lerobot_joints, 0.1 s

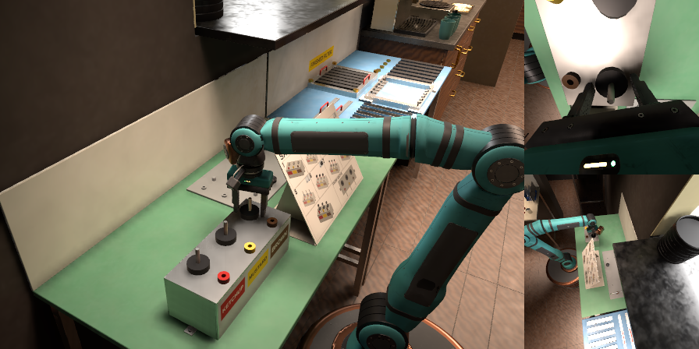R joints -13 -18 118 0 80 87, 458 91 947, 0 0 -100, 96 27 0, 64. Base. Camera -27 892 1666, 41 -73 -54, -86 -51 3
{"j1.pos": -12.9, "j2.pos": -18.1, "j3.pos": 117.8, "j4.pos": 0.1, "j5.pos": 80.3, "j6.pos": 87.2, "grip.pos": 58, "forward.pos": 0.0, "left.pos": 0.0, "turn_left.pos": 0.0}

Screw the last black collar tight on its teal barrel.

{"j1.pos": -13.0, "j2.pos": -18.1, "j3.pos": 117.8, "j4.pos": 0.0, "j5.pos": 80.4, "j6.pos": 67.9, "grip.pos": 58, "forward.pos": 0.0, "left.pos": 0.2, "turn_left.pos": 0.0}
